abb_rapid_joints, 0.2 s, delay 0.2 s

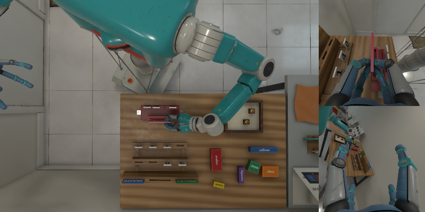R joints 35 47 -5 118 115 -62 64, 405 -145 454, 10 98 -15, 99 -12 -10, 126, tips 0 -73 123, 72 0 123, 0 72 123, -72 0 123. L joints -26 50 11 127 -88 63 -98, 290 324 152, 38 -69 -62, -39 -73 57, 6, tips 0 10 123, 9 0 123, 0 -9 123, -10 0 122. Torso joints 510. Base. Camera 253 265 1048, -1 -1 -100, -49 87 0
T_ROB_R: MoveAbsJ [34.8,47.5,-4.6,118.0,115.0,-62.4,64.4], vmax, fine, tool0;
T_ROB_R: g_MoveTo 126.1;
T_ROB_R: Set_thumb [0.0,-72.6,123.2];
T_ROB_R: Set_index [72.4,0.0,123.3];
T_ROB_R: Set_middle [0.0,72.4,123.3];
T_ROB_R: Set_ring [-72.4,0.0,123.3];
T_ROB_L: MoveAbsJ [-25.7,50.1,11.3,127.4,-87.9,62.7,-98.2], vmax, fine, tool0;
T_ROB_L: g_MoveTo 6.2;
T_ROB_L: Set_thumb [0.0,10.3,122.5];
T_ROB_L: Set_index [8.8,0.0,122.8];
T_ROB_L: Set_middle [0.0,-9.3,122.7];
T_ROB_L: Set_ring [-10.2,0.0,122.2];
Set_torso [509.8];
Set_base [0.0,0.0,0.0];

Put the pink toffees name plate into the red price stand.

T_ROB_R: MoveAbsJ [34.7,47.5,-4.6,118.1,115.0,-62.3,64.4], vmax, fine, tool0;
T_ROB_L: MoveAbsJ [-28.1,48.2,9.6,127.7,-89.4,61.4,-100.9], vmax, fine, tool0;
T_ROB_L: g_MoveTo 0.0;
T_ROB_L: Set_thumb [0.0,-4.3,113.9];
T_ROB_L: Set_index [-13.2,-1.0,107.9];
T_ROB_L: Set_middle [-1.0,11.7,108.7];
T_ROB_L: Set_ring [8.8,-1.0,110.2];
Set_base [-0.1,0.0,0.0];
